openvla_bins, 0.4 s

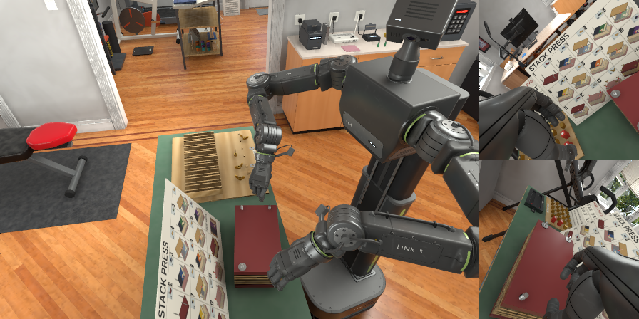R 82 119 974, 5 76 65, -31 63 -71, 18, tips 14 18 90, 14 61 92, 5 37 62, -8 34 54, -18 32 49. L 109 264 679, 2 73 68, 98 -14 12, 34, tips 12 -16 104, 17 -62 106, 4 -62 105, -11 -63 102, -23 -65 92. Base. Camera 922, -2 -74 -68

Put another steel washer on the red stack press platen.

121 81 209 129 124 127 58 128 128 128 128 128 128 128 128 128 128 127 128 128 128 128 128 128 128 128 128 128 108 128 128 128 128 128 128 128 128 128 128 128 128 128 128 128 128 128 128
